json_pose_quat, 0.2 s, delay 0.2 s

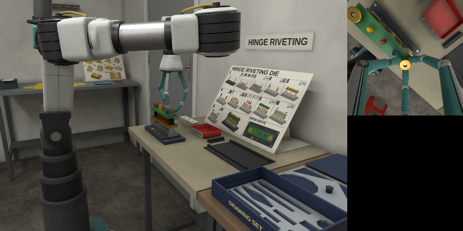R 404 -91 123, 0 0 -100, 32 -95 0, 20, tips 0 -16 199, 15 6 199, -15 10 199. Base. Camera 28 -931 356, 40 88 -27, 91 -42 0
{"arm": {"position": [0.404, -0.091, 0.123], "rotation": [0.001, 0.987, 0.162, -0.002], "gripper": 0.020, "thumb": [0.000, -0.016, 0.199], "index": [0.015, 0.006, 0.199], "middle": [-0.015, 0.010, 0.199]}, "base": [0.000, 0.000, 0.000]}

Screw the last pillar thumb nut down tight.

{"arm": {"rotation": [0.000, 0.935, -0.354, -0.001], "gripper": 0.005, "thumb": [0.000, 0.005, 0.191], "index": [-0.017, -0.005, 0.186], "middle": [0.012, -0.010, 0.186]}}
